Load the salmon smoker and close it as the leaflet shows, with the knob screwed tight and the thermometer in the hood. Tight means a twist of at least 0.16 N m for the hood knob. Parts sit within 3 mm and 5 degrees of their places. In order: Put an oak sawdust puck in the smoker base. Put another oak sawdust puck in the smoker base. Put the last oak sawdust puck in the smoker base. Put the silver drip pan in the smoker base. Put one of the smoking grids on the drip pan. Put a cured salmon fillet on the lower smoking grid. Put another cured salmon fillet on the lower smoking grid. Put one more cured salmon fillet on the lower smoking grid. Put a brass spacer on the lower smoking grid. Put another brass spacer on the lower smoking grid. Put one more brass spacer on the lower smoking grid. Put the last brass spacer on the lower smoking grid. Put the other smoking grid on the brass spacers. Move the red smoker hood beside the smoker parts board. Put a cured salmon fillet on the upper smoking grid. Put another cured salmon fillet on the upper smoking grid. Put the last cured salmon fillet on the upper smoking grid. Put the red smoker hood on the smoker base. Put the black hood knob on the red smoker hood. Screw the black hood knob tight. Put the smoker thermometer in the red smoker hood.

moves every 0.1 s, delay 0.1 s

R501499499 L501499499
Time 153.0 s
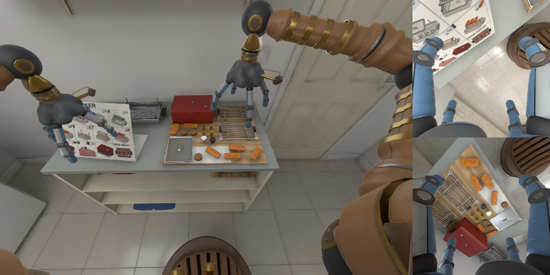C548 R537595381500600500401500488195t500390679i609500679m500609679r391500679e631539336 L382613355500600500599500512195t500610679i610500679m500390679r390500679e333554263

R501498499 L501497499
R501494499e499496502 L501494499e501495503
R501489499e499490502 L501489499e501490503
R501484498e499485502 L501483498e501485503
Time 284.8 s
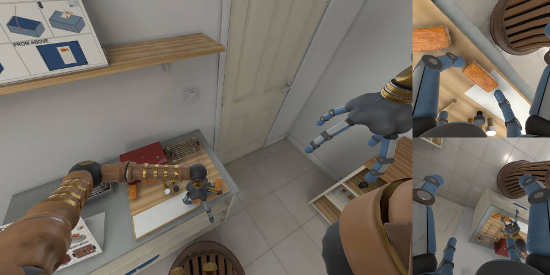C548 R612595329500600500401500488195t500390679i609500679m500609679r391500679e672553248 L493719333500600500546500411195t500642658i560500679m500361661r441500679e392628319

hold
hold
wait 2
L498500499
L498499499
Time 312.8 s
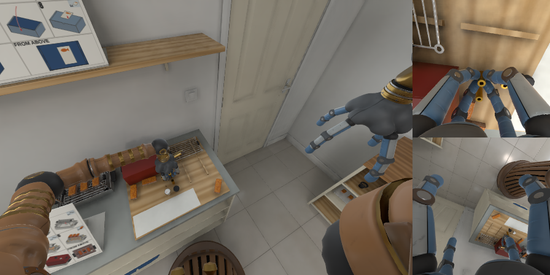C548 R612595329500600500401500488195t500390679i609500679m500609679r391500679e672553248 L446717368500600500598500482014t500517679i516500679m500483679r482500679e368621303

Lt500490495i488500493m499514493r514501493
L499493499i488499493
L499481499
L495468497e490485501
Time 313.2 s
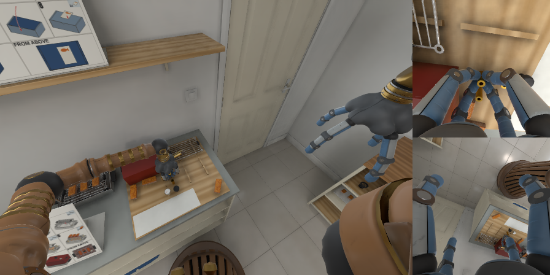C548 R612595329500600500401500488195t500390679i609500679m500609679r391500679e672553248 L446715368500600500598500482011t500515679i516501678m501484679r484499679e367619303

L488458495i488499493m498514492r513502493e484478498
L476460492t500489495i486499492m498516491r515502492e478477490
L463470487t500488494i484499491m498518490r517502491e472480478
L453481484t500487493i484499490m498519489r518502490e470484469
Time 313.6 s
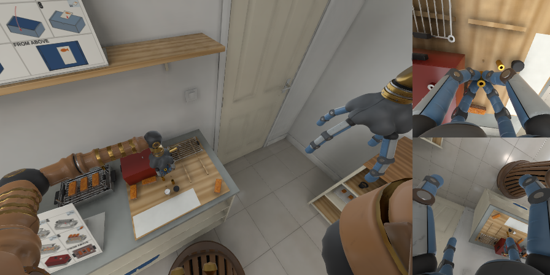C548 R612595328500600500401500488195t500390679i609500679m500609679r391500679e672553248 L440700366500600500598500481011t500515679i516500678m501484679r484499679e360612301

L449490483e472486466
L448494483e474487464
L449495483e476487463
L449495483t500490494i486499492m498516491r515502491e478487462
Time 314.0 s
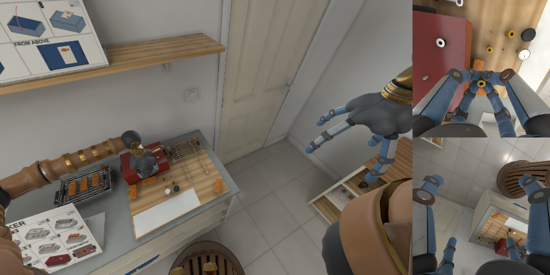C548 R612595329500600500401500488195t500390679i609500679m500609679r391500679e672553248 L419694359500600500598500481011t500515679i515500678m501485679r484499679e347606285

L449495483t500488493i485499491m498517490r517502490e481487463
L449494483i484499491m497518490e483486463
L449494482e485486464
L448495482i484499490e487487464
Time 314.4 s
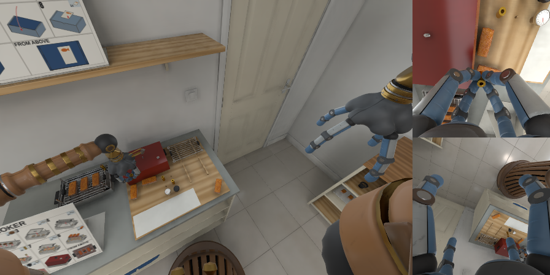C548 R612595329500600500401500488195t500390679i609500679m500609679r391500679e672553248 L396692352500600500598500481011t500515679i515500678m500484679r484499679e338600268

L449495483e490488467
L449494484e492488469
L449494483e493487470
L450495483e494487471
